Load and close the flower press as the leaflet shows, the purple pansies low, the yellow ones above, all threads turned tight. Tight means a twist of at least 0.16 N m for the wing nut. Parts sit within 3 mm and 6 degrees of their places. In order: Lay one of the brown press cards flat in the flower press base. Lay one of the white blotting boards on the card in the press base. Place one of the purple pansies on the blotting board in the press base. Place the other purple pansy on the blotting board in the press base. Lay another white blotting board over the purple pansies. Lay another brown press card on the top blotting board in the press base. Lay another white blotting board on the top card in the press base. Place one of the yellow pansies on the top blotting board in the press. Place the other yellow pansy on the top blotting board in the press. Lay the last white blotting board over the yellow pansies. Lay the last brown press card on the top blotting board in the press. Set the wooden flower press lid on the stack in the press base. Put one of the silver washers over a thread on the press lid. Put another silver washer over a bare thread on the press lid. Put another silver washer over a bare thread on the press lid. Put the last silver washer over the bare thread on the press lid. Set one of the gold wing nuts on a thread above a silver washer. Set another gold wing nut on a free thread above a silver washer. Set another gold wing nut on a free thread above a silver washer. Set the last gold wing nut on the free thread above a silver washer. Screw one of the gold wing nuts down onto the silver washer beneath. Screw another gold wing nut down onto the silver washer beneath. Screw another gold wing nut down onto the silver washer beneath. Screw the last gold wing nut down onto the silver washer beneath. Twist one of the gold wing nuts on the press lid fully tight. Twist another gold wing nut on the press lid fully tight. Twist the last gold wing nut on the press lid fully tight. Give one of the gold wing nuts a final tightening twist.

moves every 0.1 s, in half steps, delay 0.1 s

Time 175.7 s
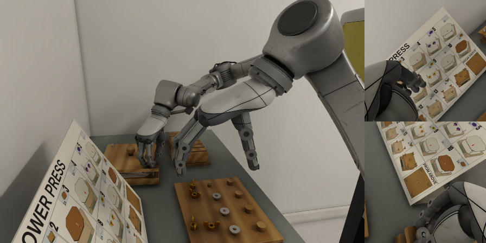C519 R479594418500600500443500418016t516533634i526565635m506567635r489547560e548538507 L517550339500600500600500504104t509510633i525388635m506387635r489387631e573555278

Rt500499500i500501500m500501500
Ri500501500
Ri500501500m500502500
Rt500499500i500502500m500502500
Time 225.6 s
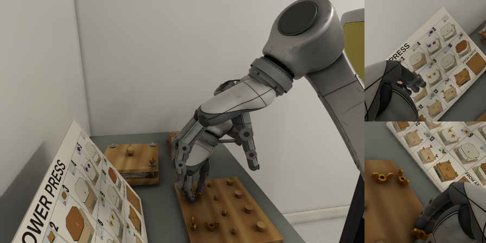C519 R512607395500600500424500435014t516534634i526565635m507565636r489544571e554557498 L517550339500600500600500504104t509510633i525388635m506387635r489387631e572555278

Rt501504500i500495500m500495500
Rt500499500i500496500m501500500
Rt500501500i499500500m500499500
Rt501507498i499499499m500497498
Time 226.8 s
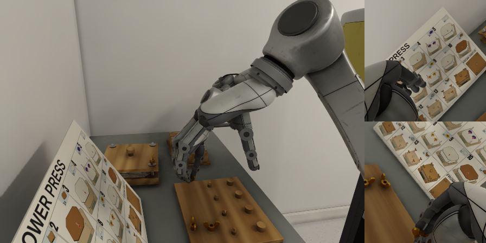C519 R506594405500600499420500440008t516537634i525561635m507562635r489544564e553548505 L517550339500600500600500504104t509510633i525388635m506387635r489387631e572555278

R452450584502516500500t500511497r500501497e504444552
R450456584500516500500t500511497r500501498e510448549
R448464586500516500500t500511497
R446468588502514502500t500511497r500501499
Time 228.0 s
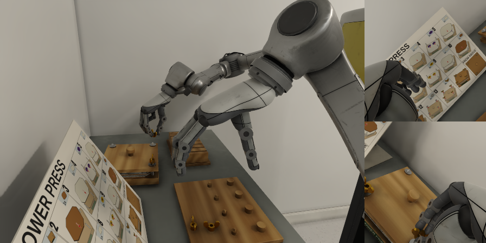C519 R475583455500600501406500466008t516537634i525561635m507562635r489546560e561528527 L517550339500600500600500504104t509510633i525388635m506387635r489387631e572555278

Rt500511496
Rt500511497
Rt500511497
Rt500511497
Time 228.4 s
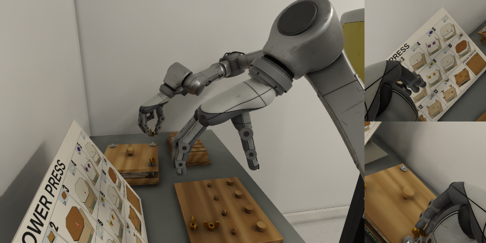C519 R475584456500600500405500467008t516537634i525562635m507562635r489546560e562528527 L517550339500600500600500504104t509510633i525388635m506387635r489387631e572555278

R502500500t500511497
Rt500511497
R502500498t500511497
Rt499511496
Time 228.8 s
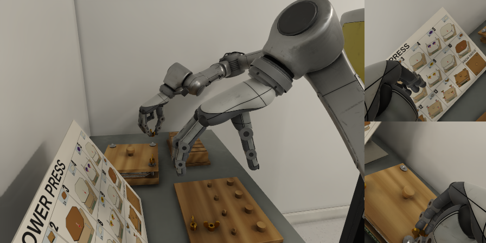C519 R475584456500600500406500467008t516537634i525562635m507562635r489546560e562528527 L517550339500600500600500504104t509510633i525388635m506387635r489387631e572555278

Rt499511496
Rt499511496
Rt499511497m499495498
R502500500t499511497
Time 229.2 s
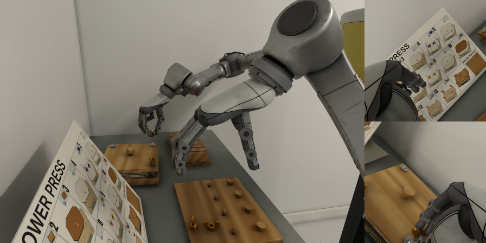C519 R475584455500600500406500467008t516537634i525562635m507562635r489546560e562528527 L517550339500600500600500504104t509510633i525388635m506387635r489387631e572555278

R502512500t499511497
R502526500t499511497
R502530500t499511497
R502526500t499511497
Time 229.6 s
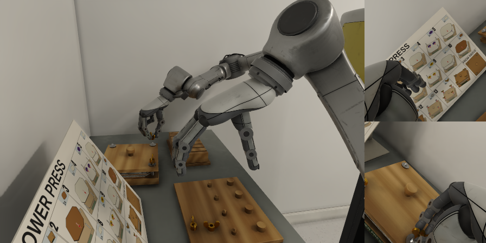C519 R475589456500600500406500467008t516537634i525562635m506562635r489546560e562531526 L517550339500600500600500504104t509510633i525388635m506387635r489387631e572555278

R502520500t499511497
R502512500500502502500t499510496
R502504500500516502500t499511496
R502502500500530500500t499511496
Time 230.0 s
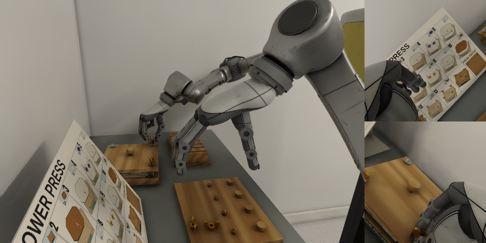C519 R475591456499600500404500471008t516537634i525561635m506562635r489546560e563534526 L517550339500600500600500504104t509510633i525388635m506387635r489387631e572555278

R500502500500536500500t498511497
R502502500500538500500t498511497
R502502500500540500500t498511497
R502502500500536500500t498511496i500497499
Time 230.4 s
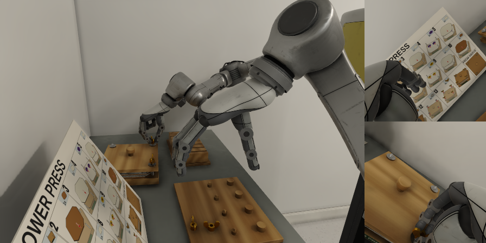C519 R475591456500600500400500498008t516537634i525561635m506561635r489546560e562540522 L517550339500600500600500504104t509510633i525388635m506387635r489387631e572555278

R502500500500524500500t498511496
R502498500t498511497
R502496500t498511497e492492497
R502494500t498511497e494490498
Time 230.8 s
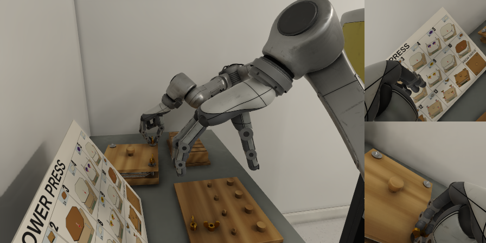C519 R475591456500600500400500508008t516537634i526561635m506562635r489546560e561541520 L517550339500600500600500504104t509510633i525388635m506387635r489387631e572555278

R502494500t498511496
Rt498511496
Rt497511497
Rt497510497
R502494500t497510497
R502482500502498500500t497511497
R502472500502496500500t497511497
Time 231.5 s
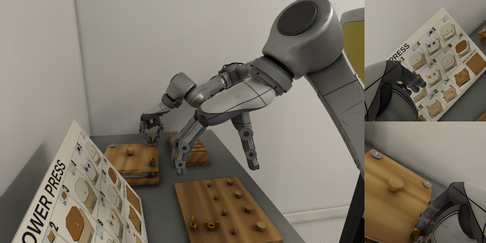C519 R475591456500600500400500508008t516537634i526561635m506562635r489546560e560540520 L517550339500600500600500504104t509510633i525388635m506387635r489387631e573555278

R502474500500486500500t497508497i499497499
R502482500500474500500t499500500i499500501m500496499
R502486500500468500500t499498501
R502488500500466500500t499500500i500499500r500500501
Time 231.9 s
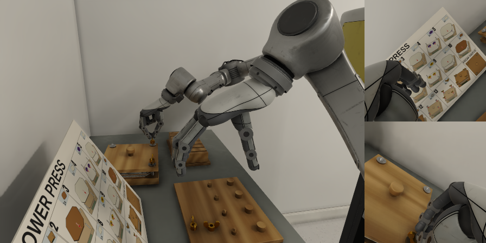C519 R475586456500600501400500495000t518545632i525559635m506558634r489546560e561535523 L517550339500600500600500504104t509510633i525388635m506387635r489387631e573555278

R502492500500478500500t500503499i500497499m500498499
R502494500t499496502i501500501m501501501r500497511
Rt499498502i501498501m501498501
R502498500t499495502i500501501m501503502
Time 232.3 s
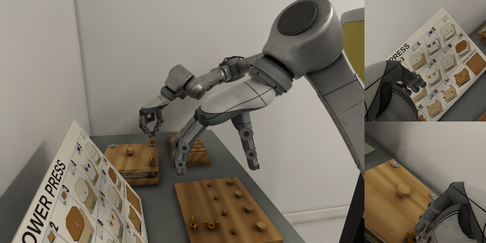C519 R475585456500600501402500482000t517543633i526558635m507557634r489544567e561533525 L517550339500600500600500504104t509510633i525388635m506387635r489387631e573555278

Rt499494501i500507500m500508501
Rt498491500i500511500m500512500
Rt498490500i500513500m500512500
Rt499492500m500508500
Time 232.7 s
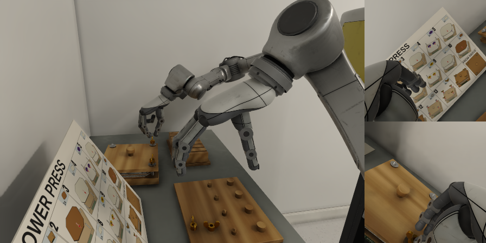C519 R475585456500600501402500482015t516535635i526566635m507566635r489543571e561533525 L517550339500600500600500504104t509510633i525388635m506387635r489387631e573555278

hold
hold
hold
hold
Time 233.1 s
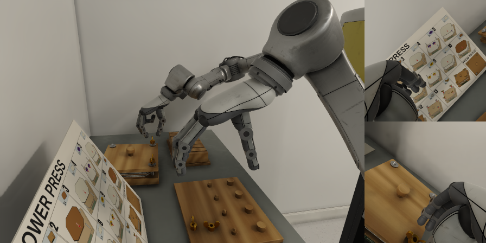C519 R475585456500600501402500482027t515529635i525572636m507572635r489543571e561533525 L517550339500600500600500504104t509510633i525388635m506387635r489387631e573555278

hold
R502496500
R502488500
R502482500
R502472500
R504464498
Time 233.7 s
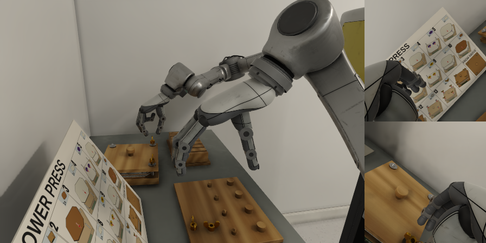C519 R475582456500600501402500482027t515529635i525572636m507572635r489543571e561532525 L517550339500600500600500504104t509510633i525388635m506387635r489387631e573555278

R512468477500492500500
R527486450500482500500
R539498425500474500500
R548504410500468500500
